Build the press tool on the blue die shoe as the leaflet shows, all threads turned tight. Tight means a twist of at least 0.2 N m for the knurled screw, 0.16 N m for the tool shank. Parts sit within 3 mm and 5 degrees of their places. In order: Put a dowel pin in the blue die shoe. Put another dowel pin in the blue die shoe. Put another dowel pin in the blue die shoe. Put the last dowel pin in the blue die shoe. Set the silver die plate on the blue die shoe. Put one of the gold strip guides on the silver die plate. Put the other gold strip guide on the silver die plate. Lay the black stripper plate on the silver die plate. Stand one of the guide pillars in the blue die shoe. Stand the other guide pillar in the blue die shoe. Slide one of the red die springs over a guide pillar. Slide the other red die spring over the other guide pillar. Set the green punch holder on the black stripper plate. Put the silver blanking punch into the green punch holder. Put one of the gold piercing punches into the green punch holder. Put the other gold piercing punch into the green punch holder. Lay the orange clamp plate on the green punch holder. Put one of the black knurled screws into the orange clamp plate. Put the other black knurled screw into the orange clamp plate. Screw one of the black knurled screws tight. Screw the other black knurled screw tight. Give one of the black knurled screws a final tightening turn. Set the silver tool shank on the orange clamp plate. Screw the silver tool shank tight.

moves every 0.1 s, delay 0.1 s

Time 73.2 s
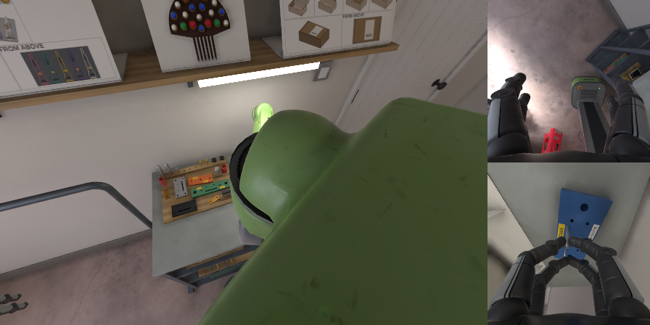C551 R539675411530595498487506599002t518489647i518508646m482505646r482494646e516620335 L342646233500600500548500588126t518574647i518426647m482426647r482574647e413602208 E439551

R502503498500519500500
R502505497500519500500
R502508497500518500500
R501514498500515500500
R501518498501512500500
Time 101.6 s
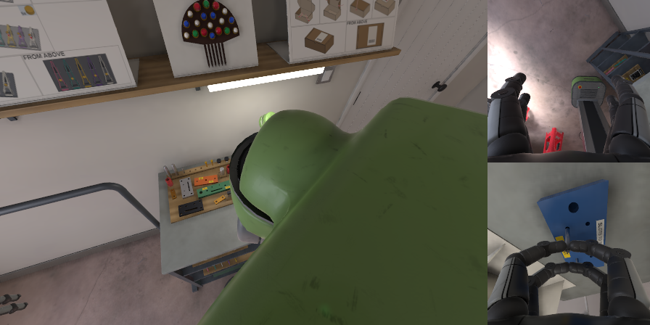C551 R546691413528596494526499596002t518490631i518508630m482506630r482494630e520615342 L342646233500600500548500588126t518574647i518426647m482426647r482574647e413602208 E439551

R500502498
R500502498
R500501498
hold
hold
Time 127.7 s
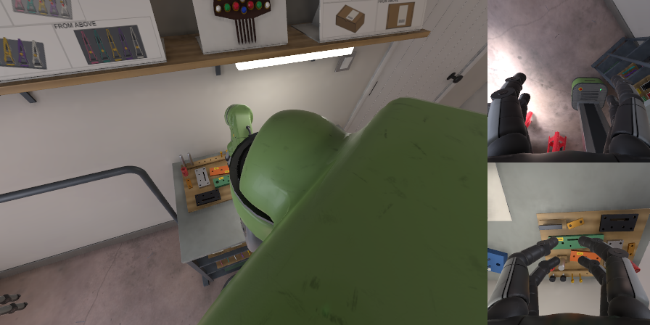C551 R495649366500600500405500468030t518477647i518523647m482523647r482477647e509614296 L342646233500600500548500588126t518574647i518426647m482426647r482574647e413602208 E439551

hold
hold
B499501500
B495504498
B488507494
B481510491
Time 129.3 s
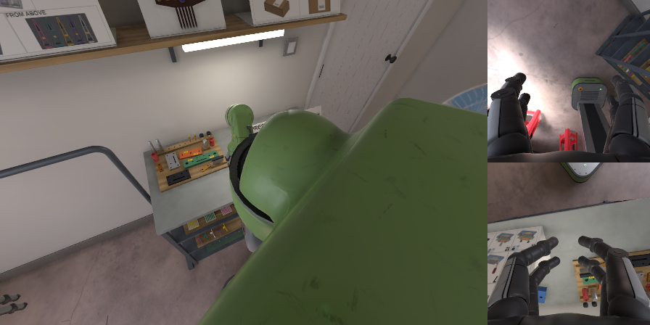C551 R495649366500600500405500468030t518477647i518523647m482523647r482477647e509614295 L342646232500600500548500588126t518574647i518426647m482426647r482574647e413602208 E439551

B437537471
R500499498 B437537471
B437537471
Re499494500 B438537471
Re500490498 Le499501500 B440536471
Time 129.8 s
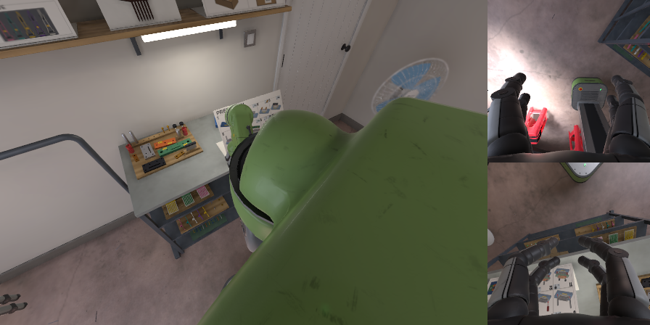C551 R495649366500600500405500468030t518477647i518523647m482523647r482477647e509614296 L342646233500600500548500588126t518574647i518426647m482426647r482574647e413602208 E439551

B442534473
B444532475
B447530476
B452528477
B457525480
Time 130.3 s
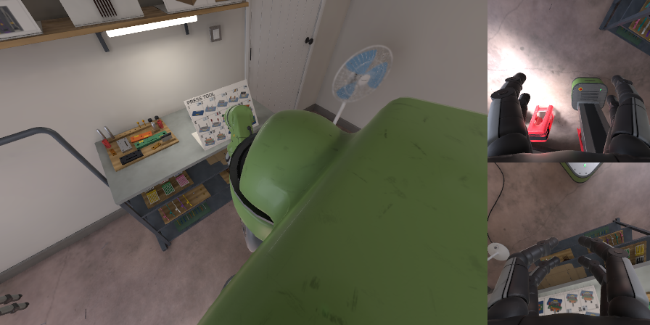C551 R495650367500600500405500468030t518477647i518523647m482523647r482477647e509613296 L342647233500600500548500588126t518574647i518426647m482426647r482574647e412603209 E439551

B461522482
B466519484
B472516487
B479512490
B485509493
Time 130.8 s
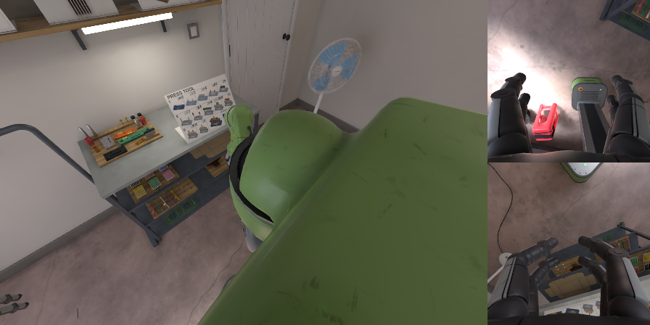C551 R495650367500600500405500468030t518477647i518523647m482523647r482477647e509613296 L342647233500600500548500588126t518574647i518426647m482426647r482574647e412603209 E439551

B491505496
hold
hold
hold
hold
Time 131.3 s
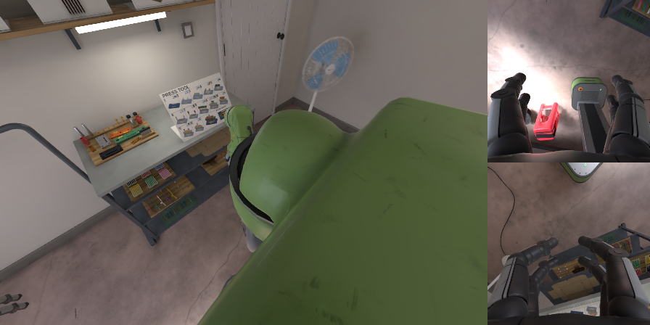C551 R495650367500600500405500468030t518477647i518523647m482523647r482477647e509613295 L342647233500600500548500588126t518574647i518426647m482426647r482574647e412603209 E439551

hold
hold
hold
hold
hold
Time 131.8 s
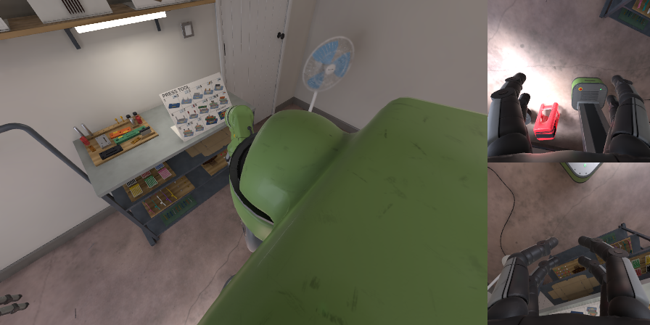C551 R495650366500600500405500468030t518477647i518523647m482523647r482477647e509613295 L342647233500600500548500588126t518574647i518426647m482426647r482574647e413603208 E439551

hold
R501501499 L501501499
R501503499e500504500 L501503499e499504500
R501506499e500507501 L501506499e499508500
R501510499e500511501 L501510499e499511500
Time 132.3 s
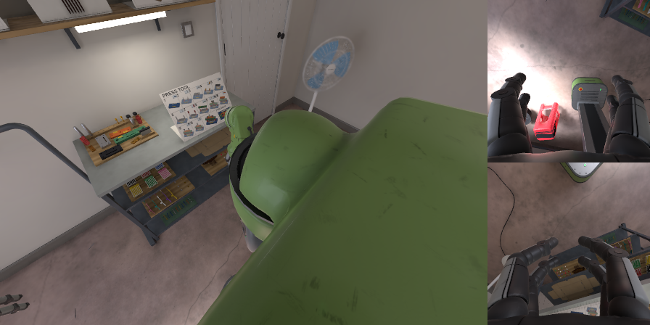C551 R495650366500600500405500468030t518477647i518523647m482523647r482477647e509613295 L342648233500600500548500588126t518574647i518426647m482426647r482574647e413604208 E439551

R501513499e500514501 L501513499e499513500
R501516499e500517501 L501516499e499516500
R500519499e500520501 L501519499e499519500
R500523499e500522501 L501522499e500522500
R501525499e500524500 L501525499e500524500
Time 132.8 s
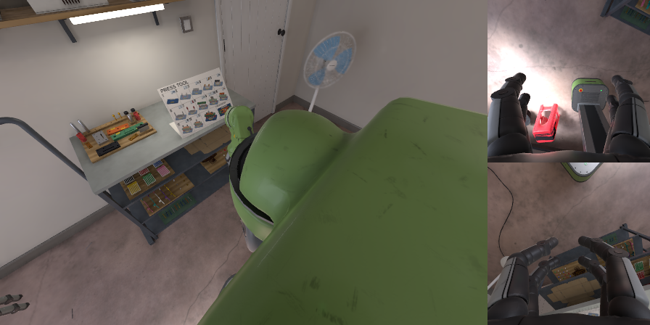C551 R495651366500600500405500468030t518477647i518523647m482523647r482477647e509615295 L342648233500600500548500588126t518574647i518426647m482426647r482574647e413605208 E439551

R501524499e500525501 L501525500e499524500
R501524500e500525501 L501524500e499524501
R501523500e500523501 L500522499e499523500
R501522499e500522500 L500521499e499522500
R501520499e500521500 L501520499e499521500
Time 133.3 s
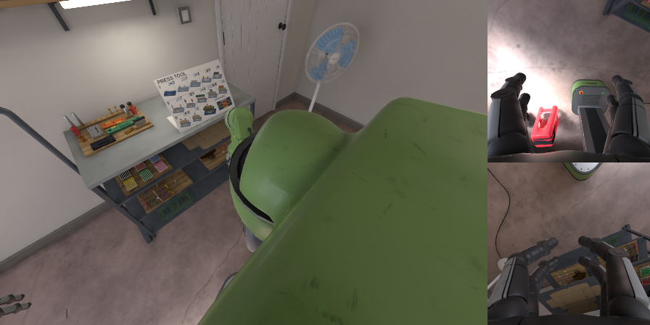C551 R495652366500600500405500468030t518477647i518523647m482523647r482477647e509614295 L342649233500600500548500588126t518574647i518426647m482426647r482574647e413604208 E439551

R501521499e500521501 L501520499e500521500
R501521499e500522501 L501521499e499521500
R500520499e500521501 L501520499e499521500
R500520499e500521501 L501520500e499521500
R501520499e500521501 L500520500e499521501
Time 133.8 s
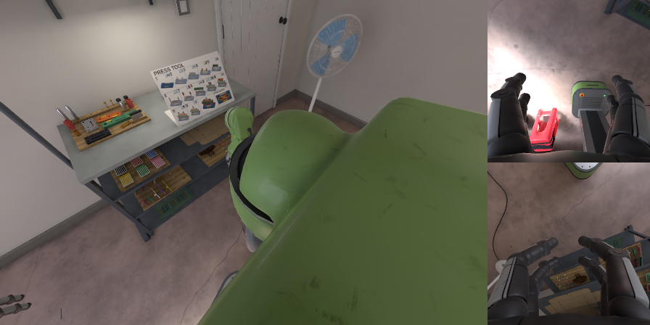C551 R495652366500600500405500468030t518477647i518523647m482523647r482477647e509615295 L342649233500600500548500588126t518574647i518426647m482426647r482574647e413606208 E439551

R501522499e500522501 L501521499e499521500
R501521499e500521501 L501520499e499521500
R501520499e500520501 L501520499e499521500
R500519500e500520501 L500519499e499520500
R500519500e500520501 L501519499e499520500
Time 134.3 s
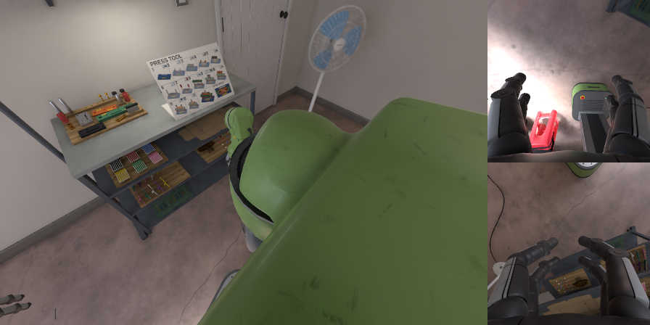C551 R495652366500600500405500468030t518477647i518523647m482523647r482477647e509615295 L342649233500600500548500588126t518574647i518426647m482426647r482574647e413606208 E439551

R501519499e500520501 L501519500e499520500
R501519499e500520500 L501520500e499520500
R501519499e500520501 L501520499e499519500
R500519499e500520501 L501519499e499519500
R500519499e500520501 L500519499e499520500
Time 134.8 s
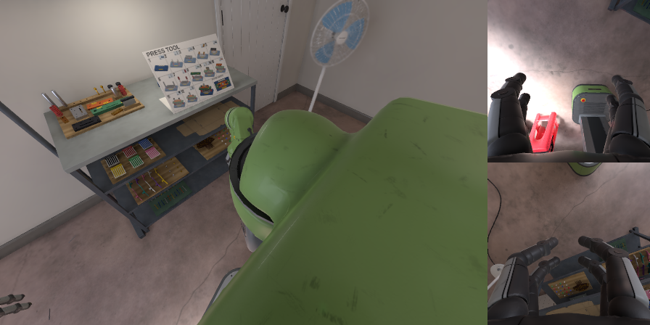C551 R495652366500600500405500468030t518477647i518523647m482523647r482477647e509614295 L342649233500600500548500588126t518574647i518426647m482426647r482574647e413605208 E439551

R501519500e500520501 L500519499e499520500
R501519500e500519501 L501518499e499519500
R501519499e500519500 L501518500e500519500
R500518499e500519500 L501518500e499519501
R500518499e500519501 L501518499e499519500
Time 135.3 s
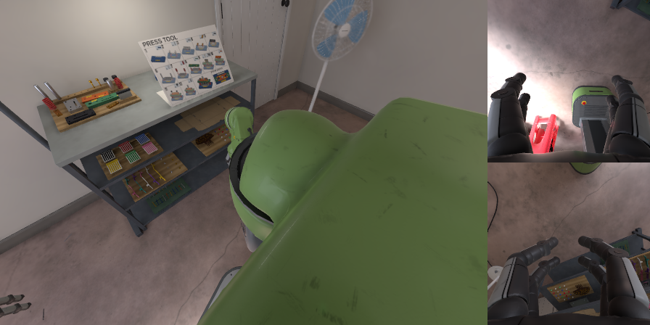C551 R495652366500600500405500468030t518477647i518523647m482523647r482477647e509615295 L342649233500600500548500588126t518574647i518426647m482426647r482574647e413606208 E439551

R500519500e500520501 L500519499e499519500
R501519500e500519501 L500519499e499519500
R501519499e500519500 L501519500e500519500
R501517499e500518500 L501517500e500518500
R501518499e500519501 L501518499e500518500
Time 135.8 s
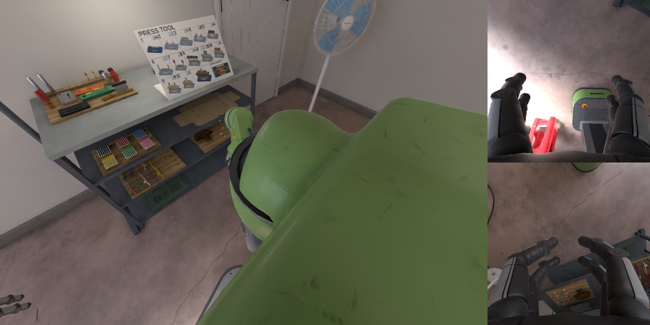C551 R495652366500600500405500468030t518477647i518523647m482523647r482477647e509614295 L342649233500600500548500588126t518574647i518426647m482426647r482574647e413605208 E439551

R500518500e500519501 L500518499e499518500
R500518499e500518501 L501518499e499519500
R500516499e500517501 L501516500e499518500
R501516499e500517501 L501517500e499518500
R501518500e500518501 L500518500e499518500
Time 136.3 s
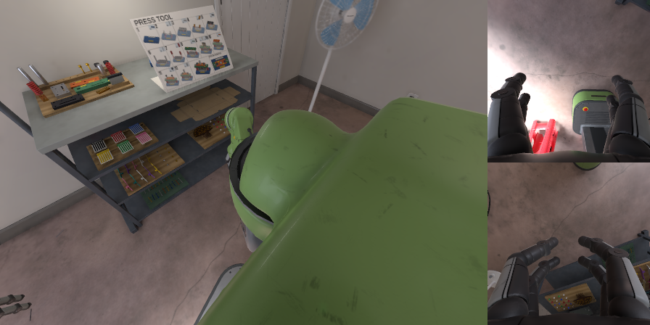C551 R495652366500600500405500468030t518477647i518523647m482523647r482477647e509615295 L342649233500600500548500588126t518574647i518426647m482426647r482574647e413605208 E439551

R501518500e500518501 L500517499e499518500
R500517499e500518501 L501517499e500518500
R500516499e500517500 L501516499e500517500
R501515499e500516501 L501515500e499515500
R501511500e499514502 L500511500e498514501
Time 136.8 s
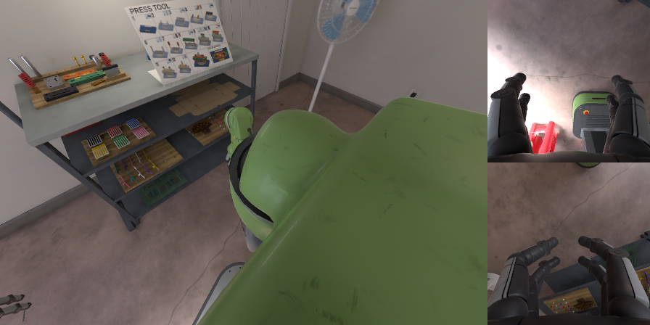C551 R495652366500600500405500468030t518477647i518523647m482523647r482477647e509615295 L342649233500600500548500588126t518574647i518426647m482426647r482574647e413605208 E439551

R500508500e499510502 L500508500e498511501
R500504499e499505501 L501504499e499507501
Re500502500 L501502499e500502500
Re499501501 Le499500500
hold
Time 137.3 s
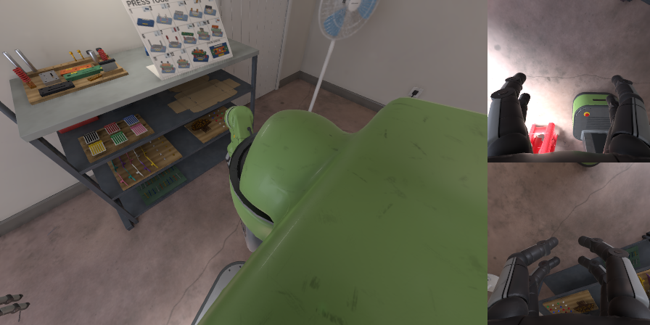C551 R495651366500600500405500468030t518477647i518523647m482523647r482477647e509614295 L342648233500600500548500588126t518574647i518426647m482426647r482574647e413604208 E439551

hold
hold
E504498
E523489
E554474
R500500500 E587459
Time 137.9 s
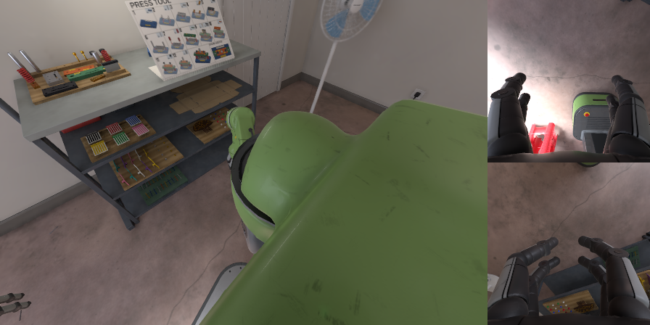C550 R498651366500600500404500471030t518477647i518523647m482523647r482477647e511614295 L342648236500600500550500587126t518574647i518426647m482426647r482574647e412605210 E440550

E611447
E618444
E606450
E576464
hold
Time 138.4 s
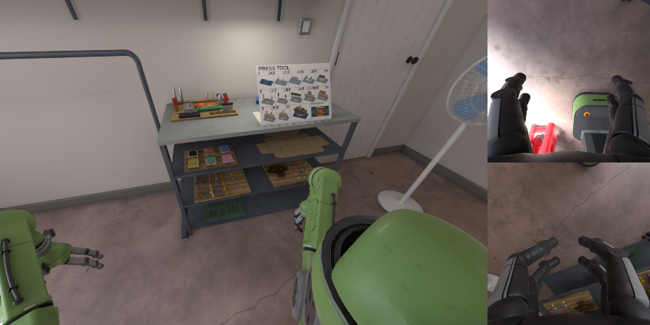C536 R569657345500600500403500523030t518477647i518523647m482523647r482477647e543621277 L368654312500600500587500549126t518574647i518426647m482426647r482574647e415611254 E470536

hold
hold
hold
hold
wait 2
R500501499 L500501499
